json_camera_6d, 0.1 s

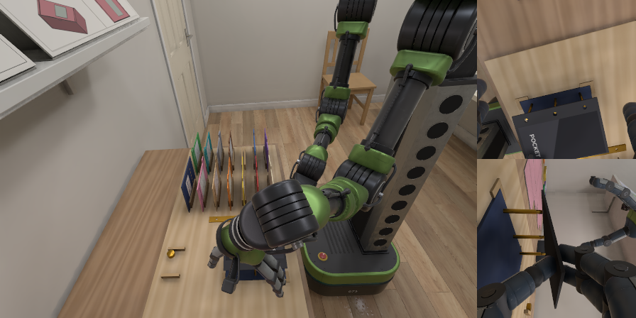R 101 199 658, -55 53 -64, 4 -75 -66, 0, tips 0 -7 144, 12 7 146, -12 7 146. L 13 235 492, 7 77 63, -94 -16 31, 126, tips 0 75 145, 12 -74 147, -12 -74 147. Base. Camera 1452, -7 -78 -62
{"right": {"position": [0.101, 0.199, 0.658], "rotation": [0.832, 0.390, -0.394, 0.042, -0.752, -0.657], "gripper": 0.000, "thumb": [0.000, -0.007, 0.144], "index": [0.012, 0.007, 0.146], "middle": [-0.012, 0.007, 0.146]}, "left": {"position": [0.013, 0.235, 0.492], "rotation": [-0.343, 0.614, -0.711, -0.936, -0.163, 0.311], "gripper": 0.126, "thumb": [0.000, 0.075, 0.145], "index": [0.012, -0.074, 0.147], "middle": [-0.012, -0.074, 0.147]}, "base": [0.000, 0.000, 0.000]}

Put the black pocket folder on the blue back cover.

{"right": {"position": [0.102, 0.204, 0.662], "rotation": [0.833, 0.397, -0.385, 0.041, -0.739, -0.673], "gripper": 0.000, "thumb": [0.000, 0.010, 0.135], "index": [0.012, -0.009, 0.138], "middle": [-0.012, -0.009, 0.138]}, "left": {"position": [0.013, 0.235, 0.492], "rotation": [-0.343, 0.614, -0.711, -0.936, -0.163, 0.311], "gripper": 0.126, "thumb": [0.000, 0.075, 0.145], "index": [0.012, -0.074, 0.147], "middle": [-0.012, -0.074, 0.147]}, "base": [0.000, 0.000, 0.000]}
